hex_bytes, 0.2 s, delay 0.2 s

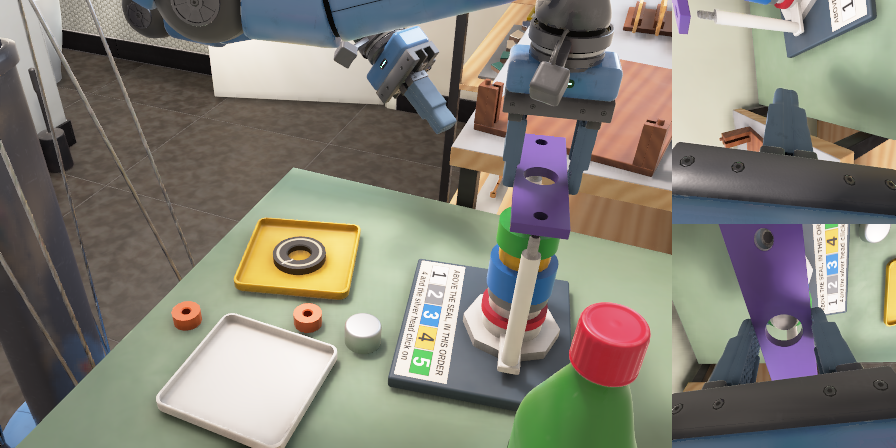R 202 342 563, 0 100 1, -97 0 25, 50. L 138 398 794, 54 56 -62, -37 83 42, 0. Base. Camera 1418, -1 58 81, 100 1 0

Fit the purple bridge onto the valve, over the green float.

8047FC89680080080083F800800800800800800FFE800800800
